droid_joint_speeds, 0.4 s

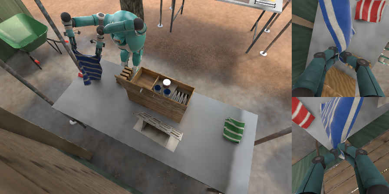R joints 117 58 -44 83 85 -102 -11, 593 -148 477, 45 20 -87, 36 85 39, 0, tips 0 -2 144, 12 1 146, -12 2 147. L joints 154 55 -107 100 -66 64 -96, 521 30 387, 38 -16 -91, -90 -27 -33, 0, tips 0 5 146, 12 -2 147, -12 -2 146. Torso joints 425. Base. Camera 1235 861 1382, -43 -23 -87, -42 91 -3

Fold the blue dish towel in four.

[0.11, 0.13, -0.20, 0.09, 0.28, -0.02, 0.75, 1.00, 0.000, 0.000, 0.000, 0.000, 0.000, 0.000, 0.000, 0.000, 0.000, 0.01, 0.05, 0.11, -0.06, 0.15, 0.26, -0.26, 1.00, 0.000, 0.000, 0.000, 0.000, 0.000, 0.000, 0.000, 0.000, 0.000, 0.001, 0.000, 0.000, 0.000]
